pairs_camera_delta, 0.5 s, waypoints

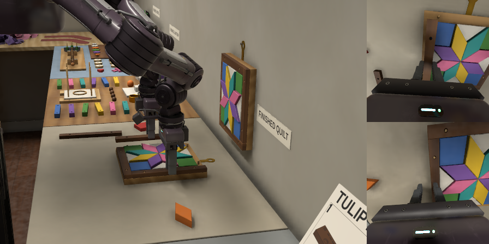R -34 123 1366, -1 95 32, -22 -32 92, 28. L -101 34 1560, -1 95 32, 22 32 -92, 21. Base. Camera 600, 1 -95 -32

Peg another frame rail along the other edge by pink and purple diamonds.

R: position x=-22 y=-17 z=-70 rotation rx=+0.1 ry=+0.0 rz=+0.1 grip=+44 | L: position x=+1 y=+1 z=+0 rotation rx=+0.0 ry=+0.1 rz=+0.0 grip=-7 | base forward=-1 left=+0 turn_left=+0.0
